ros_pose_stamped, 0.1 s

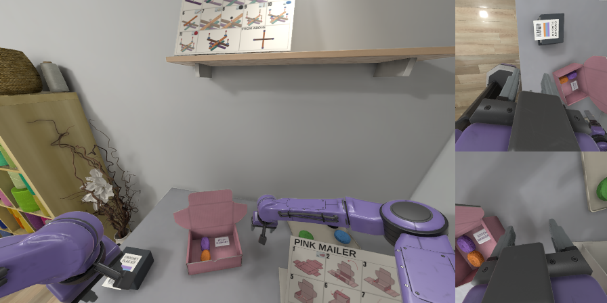R 554 -316 923, 32 -13 -94, -41 -91 -1, 72. L 408 196 1112, 26 13 -96, 73 -67 11, 47. Base. Camera 138 -26 1538, 87 -26 -43, -29 -96 0
right_pose: {position: {x: 0.5538, y: -0.3160, z: 0.9231}, orientation: {x: 0.963, y: -0.206, z: 0.171, w: 0.033}}
right_gripper: {position: 0.0723}
left_pose: {position: {x: 0.4084, y: 0.1956, z: 1.1118}, orientation: {x: -0.902, y: -0.406, z: -0.148, w: 0.004}}
left_gripper: {position: 0.0475}
base: {forward: 0.0000, left: 0.0000, turn_left: 0.000}

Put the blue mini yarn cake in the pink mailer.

right_pose: {position: {x: 0.5488, y: -0.3773, z: 0.9237}, orientation: {x: 0.953, y: -0.248, z: 0.169, w: 0.043}}
right_gripper: {position: 0.0753}
left_pose: {position: {x: 0.4084, y: 0.1952, z: 1.1121}, orientation: {x: -0.902, y: -0.406, z: -0.148, w: 0.004}}
